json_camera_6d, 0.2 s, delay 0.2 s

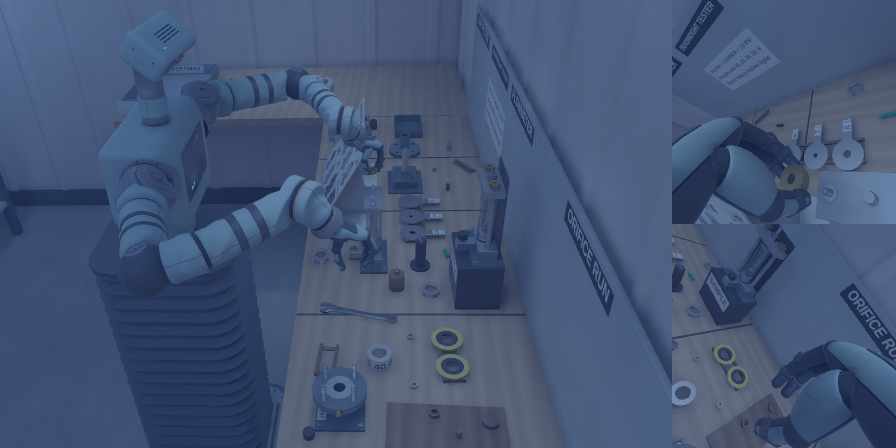R 34 77 1244, 4 82 57, 96 -20 22, 31, tips 13 18 104, 20 61 105, 5 61 106. L 103 -154 1771, 5 83 56, -76 39 -52, 19, tips 13 -22 104, 20 -53 106, 5 -53 105. Base. Camera 1148, -4 -83 -56
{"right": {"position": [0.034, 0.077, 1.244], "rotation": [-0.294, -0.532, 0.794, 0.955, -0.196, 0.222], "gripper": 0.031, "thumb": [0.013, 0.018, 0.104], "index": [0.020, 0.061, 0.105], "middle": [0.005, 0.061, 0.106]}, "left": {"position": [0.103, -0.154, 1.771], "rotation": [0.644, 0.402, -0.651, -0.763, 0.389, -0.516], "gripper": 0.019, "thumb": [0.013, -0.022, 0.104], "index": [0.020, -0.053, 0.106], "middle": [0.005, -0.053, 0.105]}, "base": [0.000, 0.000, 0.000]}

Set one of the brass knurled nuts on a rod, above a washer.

{"right": {"position": [0.035, 0.080, 1.242], "rotation": [-0.293, -0.533, 0.794, 0.955, -0.195, 0.222], "gripper": 0.031, "thumb": [0.012, 0.018, 0.105], "index": [0.020, 0.061, 0.106], "middle": [0.005, 0.061, 0.106]}, "left": {"position": [0.104, -0.153, 1.769], "rotation": [0.645, 0.403, -0.649, -0.763, 0.391, -0.515], "gripper": 0.004, "thumb": [0.014, -0.032, 0.102], "index": [0.019, -0.046, 0.104], "middle": [0.005, -0.049, 0.104]}, "base": [0.000, 0.000, 0.000]}
